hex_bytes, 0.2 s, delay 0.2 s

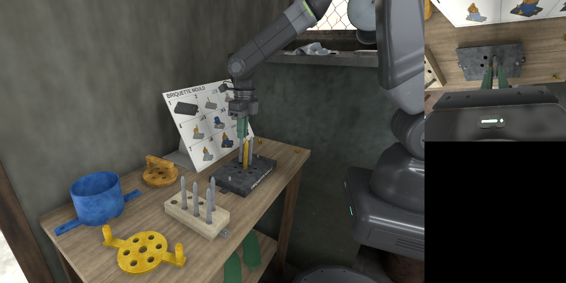R 100 279 690, 1 100 0, 61 0 79, 11. Camera 418, 0 41 91, 100 0 0

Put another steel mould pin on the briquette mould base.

8017FD845800800800FFF
